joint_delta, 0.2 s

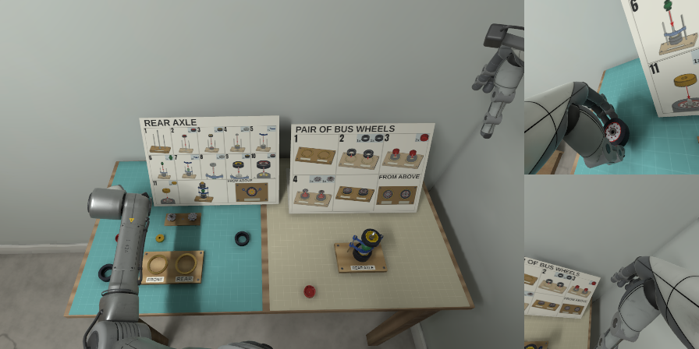R joints 105 35 -57 84 -108 100 -113, 605 47 553, 0 0 -100, 100 0 0, 104, tips 9 -10 133, 25 112 135, 7 113 135, -11 113 131. L joints -9 44 26 80 24 -60 32, 374 829 40, 0 0 -100, -56 -83 0, 42, tips 14 -21 134, 25 -79 135, 7 -80 135, -11 -44 67. Torso joints 832. Base. Camera 80 224 908, 55 25 -80, 40 -92 -1

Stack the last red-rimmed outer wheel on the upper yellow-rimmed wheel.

R500500500501500500500500 L476517515578533448489485t501484497i499508499m500509498r500500497 B500500500
